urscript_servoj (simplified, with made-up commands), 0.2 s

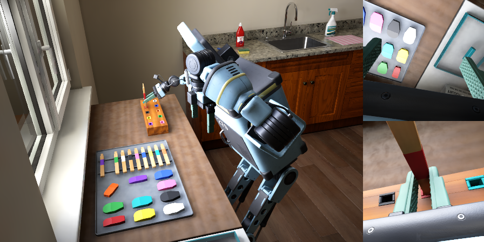R joints 126 136 -107 117 -85 24 -19, 305 -661 103, 86 -17 -48, -19 -98 1, 17. L joints 157 49 -83 108 -49 115 -110, 353 238 386, 0 0 -100, 0 100 0, 110. Torso joints 413. Base. Camera 769 1112 903, -32 -82 -47, -92 39 -6
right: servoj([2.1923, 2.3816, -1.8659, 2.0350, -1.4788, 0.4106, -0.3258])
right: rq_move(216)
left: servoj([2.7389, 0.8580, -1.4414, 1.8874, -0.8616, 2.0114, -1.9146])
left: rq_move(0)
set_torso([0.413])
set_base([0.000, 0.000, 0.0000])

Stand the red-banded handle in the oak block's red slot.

right: servoj([2.2036, 2.3788, -1.8839, 2.0298, -1.4862, 0.4147, -0.3250])
right: rq_move(255)
left: servoj([2.7352, 0.8601, -1.4431, 1.8902, -0.8636, 2.0092, -1.9157])
set_torso([0.414])
set_base([0.000, 0.000, 0.0001])
